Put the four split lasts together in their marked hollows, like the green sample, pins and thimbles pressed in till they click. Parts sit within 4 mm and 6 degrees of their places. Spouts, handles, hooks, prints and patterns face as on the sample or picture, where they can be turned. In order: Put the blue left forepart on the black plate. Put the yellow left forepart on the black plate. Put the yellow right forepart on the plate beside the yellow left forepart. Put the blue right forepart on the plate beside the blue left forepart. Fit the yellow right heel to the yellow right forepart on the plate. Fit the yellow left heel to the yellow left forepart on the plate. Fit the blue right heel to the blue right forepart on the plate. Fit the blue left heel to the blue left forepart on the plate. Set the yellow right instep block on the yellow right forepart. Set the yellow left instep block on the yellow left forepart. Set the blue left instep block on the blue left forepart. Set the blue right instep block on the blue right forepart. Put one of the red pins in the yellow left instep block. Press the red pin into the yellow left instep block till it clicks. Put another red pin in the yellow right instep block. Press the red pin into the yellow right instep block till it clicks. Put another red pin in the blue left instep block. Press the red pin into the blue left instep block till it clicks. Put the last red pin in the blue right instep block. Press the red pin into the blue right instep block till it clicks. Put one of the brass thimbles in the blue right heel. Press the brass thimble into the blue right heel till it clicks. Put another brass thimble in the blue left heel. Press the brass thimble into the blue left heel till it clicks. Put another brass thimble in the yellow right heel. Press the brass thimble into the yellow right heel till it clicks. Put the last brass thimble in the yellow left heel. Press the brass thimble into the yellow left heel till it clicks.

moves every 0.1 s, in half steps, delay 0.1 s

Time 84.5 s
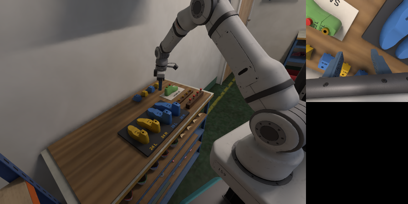C536 R503616461491599506482504402055e545510387

R486520628507558504500
R486522622507556504500
R488524608507548504500
R489526591505540504500
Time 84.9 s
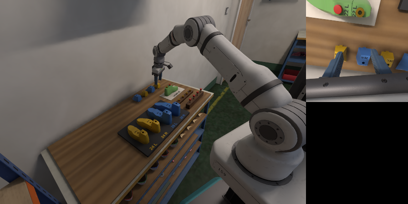C536 R500620486492599514445507417055e542531400

R492526571504532501500
R493526554504524501500
R494522532504514501500
R497516516504508501500
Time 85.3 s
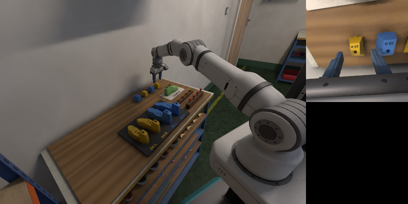C536 R498626498494598517430508429055e541550406

R498508506
R499504502
hold
hold
R500510500
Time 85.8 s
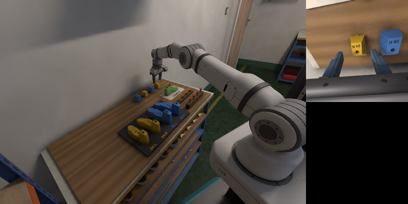C536 R498627499494598518429509430055e540552406

R500522500
R502538501
R500544500
R500538500
